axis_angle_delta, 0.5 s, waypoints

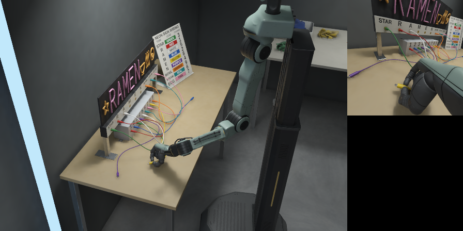R 556 197 873, 44 16 -88, 47 -88 8, 0, tips 23 41 129, 25 66 131, 8 54 76, -13 52 68. Base. Camera 230 1709 2305, 11 -80 -59, -99 -14 0

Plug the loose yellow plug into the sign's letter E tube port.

position: -9.2 -6.4 2.0; rotation: -0.70 0.05 -0.71 12.9; gripper: 0.0; thumb: 0.1 0.8 -0.4; index: 0.2 -0.8 -0.5; middle: 0.0 0.0 0.0; ring: 0.0 0.0 0.0
base: 0.0 0.0 0.0
